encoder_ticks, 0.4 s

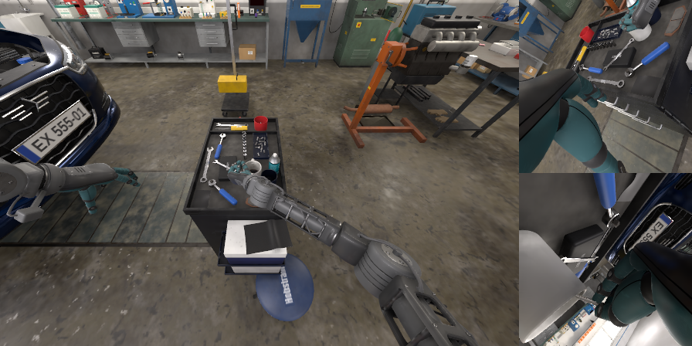R joints 60 12 -74 71 8 -25 -51, 736 78 950, 100 0 -7, -3 92 -38, 0, tips 15 39 124, 24 51 125, 6 51 125, -10 43 56. L joints -10 99 15 112 98 -55 -13, 505 411 1070, 8 16 -98, -82 57 3, 96, tips 15 12 123, 24 -105 124, 6 -106 125, -10 -41 66. Torso joints 327. Base. Head 0 50. Camera 237 0 1487, 64 0 -77, 0 -100 0
2726,2181,1208,2853,2135,1767,1463,0,15,39,124,24,51,125,6,51,125,-10,43,56,1935,3175,2222,3324,3162,1424,1895,96,15,12,123,24,-105,124,6,-106,125,-10,-41,66,327,0,0,2048,2049,2617

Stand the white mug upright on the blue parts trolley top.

2725,2180,1209,2851,2133,1768,1463,0,16,54,119,22,44,123,6,46,122,-10,42,56,2150,3037,2047,3364,3073,1331,1926,96,15,12,123,23,-106,124,6,-106,125,-10,-41,66,328,0,0,2048,2050,2617
